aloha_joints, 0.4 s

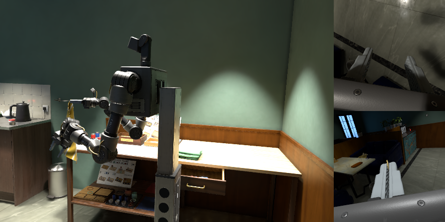R joints 15 -3 -22 124 -11 -46 9, 578 -19 1284, 87 49 3, 49 -87 5, 2. L joints 9 4 -7 111 -35 -86 -46, 539 194 997, 54 -2 -84, -84 -1 -54, 56. Torso joints 939. Base. Camera -421 1339 1423, 24 -96 -12, -97 -24 3
[0.159, 0.075, -0.126, 1.943, -0.610, -1.502, -0.802, 0.50, 0.262, -0.052, -0.378, 2.163, -0.199, -0.803, 0.149, 0.02, 0.939, 0.000, 0.000, 0.000]

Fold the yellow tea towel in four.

[0.159, 0.076, -0.128, 1.943, -0.609, -1.503, -0.800, 0.50, 0.262, -0.050, -0.377, 2.164, -0.200, -0.803, 0.151, 0.03, 0.939, -0.129, 0.000, 0.003]
